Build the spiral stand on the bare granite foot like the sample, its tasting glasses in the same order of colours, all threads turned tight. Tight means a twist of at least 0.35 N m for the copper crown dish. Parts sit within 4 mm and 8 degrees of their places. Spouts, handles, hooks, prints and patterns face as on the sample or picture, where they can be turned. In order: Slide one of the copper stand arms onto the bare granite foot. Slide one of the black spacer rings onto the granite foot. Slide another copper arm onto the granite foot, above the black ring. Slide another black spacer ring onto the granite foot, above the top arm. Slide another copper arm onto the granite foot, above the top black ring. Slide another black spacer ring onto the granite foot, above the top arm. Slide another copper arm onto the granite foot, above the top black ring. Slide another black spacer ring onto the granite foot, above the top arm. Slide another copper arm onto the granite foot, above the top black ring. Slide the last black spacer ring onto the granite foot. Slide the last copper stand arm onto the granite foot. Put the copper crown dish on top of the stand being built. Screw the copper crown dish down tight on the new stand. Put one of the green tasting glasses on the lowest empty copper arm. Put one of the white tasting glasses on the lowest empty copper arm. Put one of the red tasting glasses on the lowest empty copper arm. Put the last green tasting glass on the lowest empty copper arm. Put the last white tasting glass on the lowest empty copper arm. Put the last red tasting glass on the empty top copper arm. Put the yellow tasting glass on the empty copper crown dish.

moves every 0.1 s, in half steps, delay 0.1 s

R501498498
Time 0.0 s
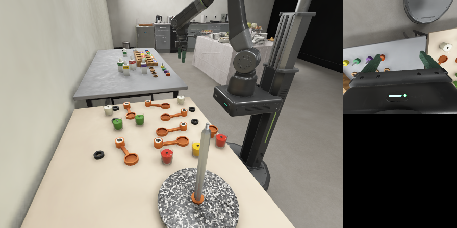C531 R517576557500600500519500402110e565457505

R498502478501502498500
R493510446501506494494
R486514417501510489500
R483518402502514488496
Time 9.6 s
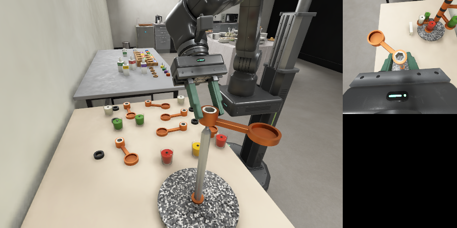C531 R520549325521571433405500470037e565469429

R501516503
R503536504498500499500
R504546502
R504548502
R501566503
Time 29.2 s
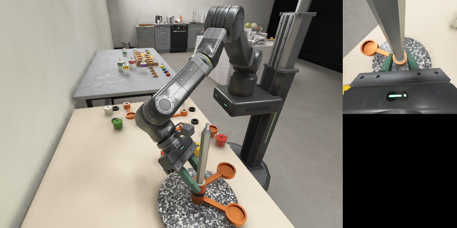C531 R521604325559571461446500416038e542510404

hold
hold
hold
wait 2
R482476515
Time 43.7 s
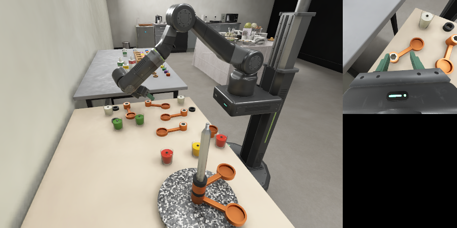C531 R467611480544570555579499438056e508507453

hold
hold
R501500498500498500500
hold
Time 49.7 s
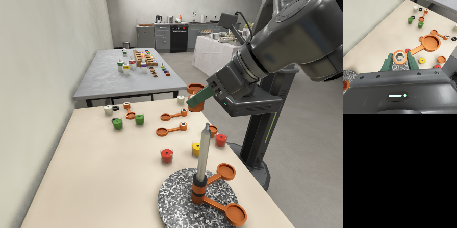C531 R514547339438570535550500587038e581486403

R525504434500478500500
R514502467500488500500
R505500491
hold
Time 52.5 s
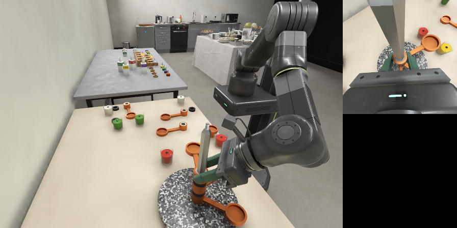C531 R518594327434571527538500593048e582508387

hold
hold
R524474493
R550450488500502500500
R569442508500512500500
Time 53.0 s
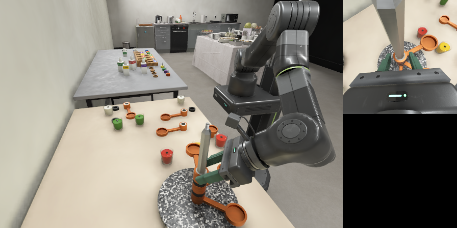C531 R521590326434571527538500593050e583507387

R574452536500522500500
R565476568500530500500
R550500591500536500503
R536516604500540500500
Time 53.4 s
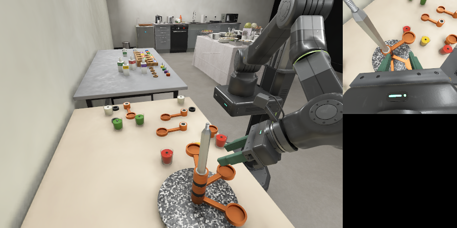C531 R535583335440570538553500585050e591499391

R530522608500542500500
R524526609501542498500
R521526607501540498500
R516526607500540500500
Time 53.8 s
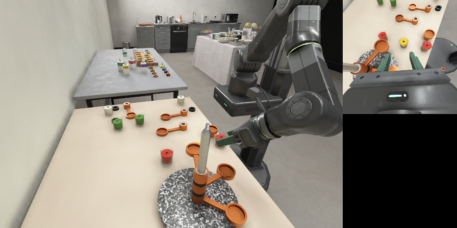C531 R542588358454571554576500565053e591492396

R514526608500542500500
R509526608501542498500
R508524607501540498500
R503524607500540500500
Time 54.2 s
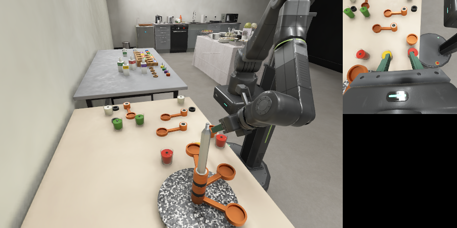C531 R544594380472571565592500540053e587487401

R501524606500540500503
R497526605500540500500
R495524605500540500500
R492524605500540500500
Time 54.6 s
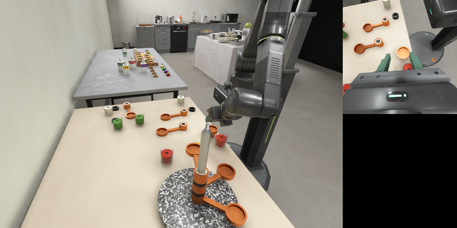C531 R544599403492571570599500511053e579483406

R491524604500540500500
R488524605500540500500
R484522603500538500500
R483522602500538500500
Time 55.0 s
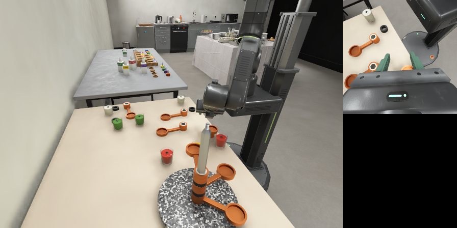C531 R542605425513571570598500481056e567481412

R482524604500540500500
R479524605500540500500
R477524604500538500500
R475524603500538500500
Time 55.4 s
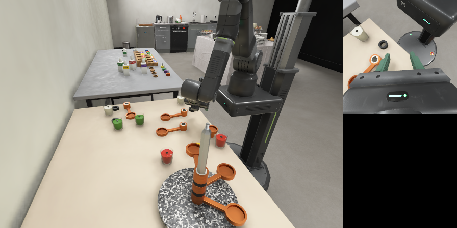C531 R537610448533571562588500453056e551482421

R475522600500538500500
R477518588500532500500
R481514567500524500500
R490508538502512501500
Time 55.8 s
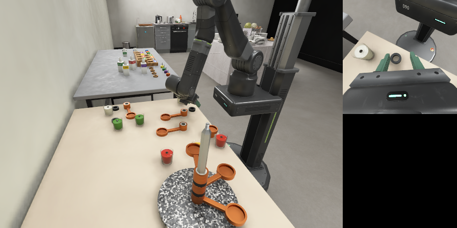C531 R532615467549570551573499432056e533485435

hold
hold
R500498500499500502500
hold
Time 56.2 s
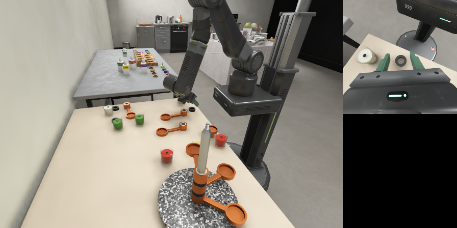C531 R531616470550570550571500429056e530487439

R502504501
R503522499
R500538500
R500540500
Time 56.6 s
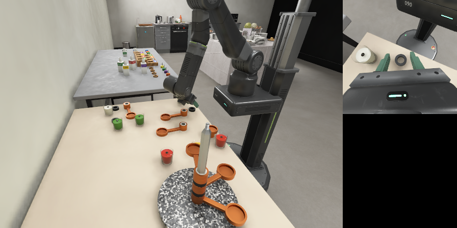C531 R531619470550571550570500429056e529488439

R502532501
R502516501
hold
hold
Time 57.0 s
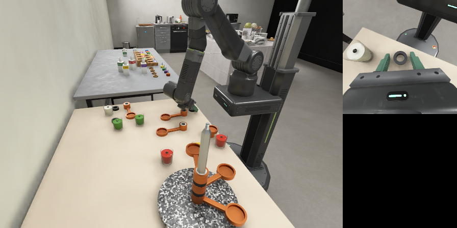C531 R531624470550571550571500429056e525494436

R502500501500500500469
hold
hold
hold
hold
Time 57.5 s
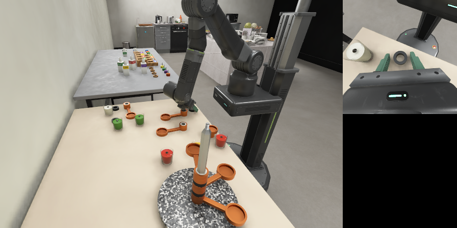C531 R531625470550571550571500429054e525494436

hold
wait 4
R503498499
hold
hold
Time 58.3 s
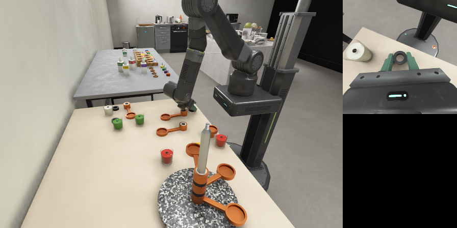C531 R531624470550571550571500429037e525494436

hold
R502466501
R501432498500502500500
R501414482500510500500
R499414461500518500500
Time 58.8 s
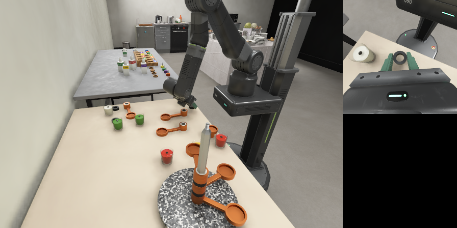C531 R531617469550571550570500429037e529488438

R496426432500524500500
R494442410501526498500
R494450399501528498500
R494452399498528499500
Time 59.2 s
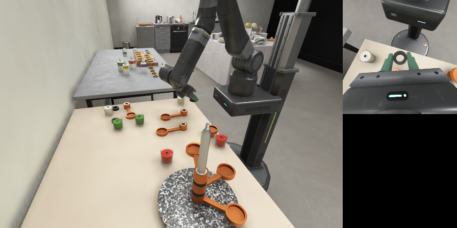C531 R530602456557571541558501419037e539478441

R496452400498528499500
R496454400498528499500
R494454399500528500500
R494452399500526500500
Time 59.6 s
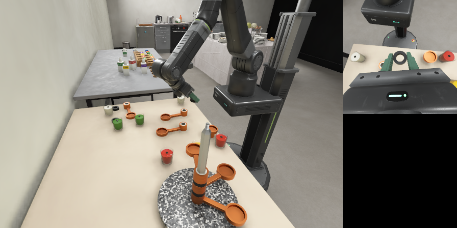C531 R529592434564571529541500409037e543476438

R496452400499526497500
R496454400498528499500
R493454400500528500500
R495452401500528500500
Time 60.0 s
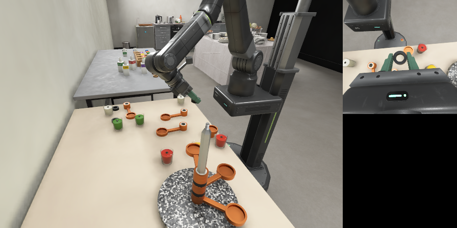C531 R527581412569571516522500403037e546475435

R496454400498528499500
R495454401498528499500
R493454400500528500500
R493452400500528500500
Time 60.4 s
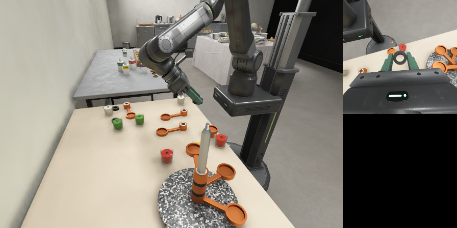C531 R526571391571571502502500400037e548476432

R495452401498526499500
R495452401498528499500
R493452400498528499500
R493454400497528501500
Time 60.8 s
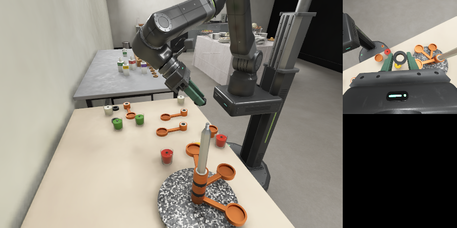C531 R524561369570571488483501402037e550478428

R493456400499528502500
R494458399500528500500
R493468396498528499500
R493478396497528501500
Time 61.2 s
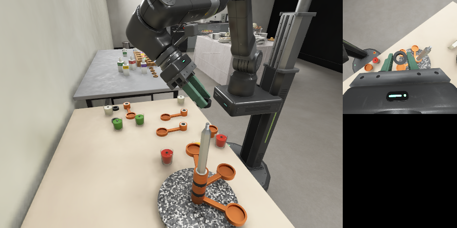C531 R523552347566571475463501407037e550482422

R494492408497526501500
R495502426500520500500
R497506460500512500500
hold
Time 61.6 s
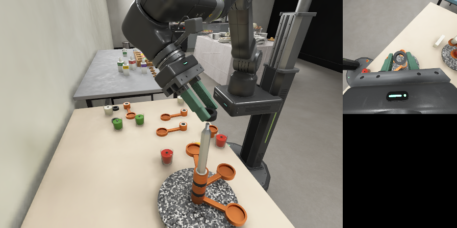C531 R521549327561571463448501415037e550488415

hold
hold
hold
hold
R501514503
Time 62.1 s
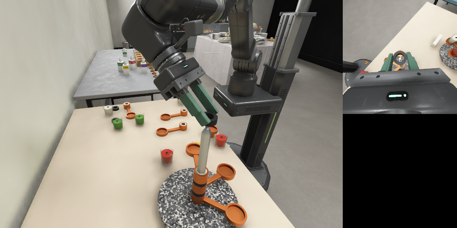C531 R521550325560571462446500416037e550489414

R503532504
R503542504
R501544503
R501558503
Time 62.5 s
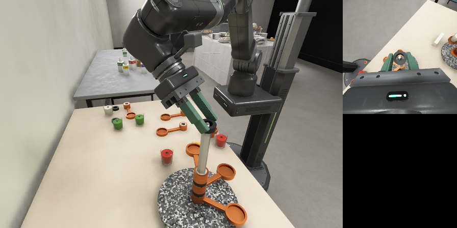C531 R521556325560571462446500416037e549490414

R502572501
R501584503
R501590503
R501584503
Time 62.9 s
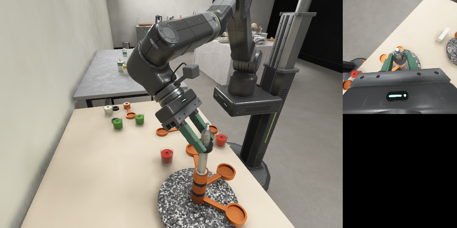C531 R521571325560571462446500416037e547495411

R501572503
R503550504
R503530504500500500513
R502514501
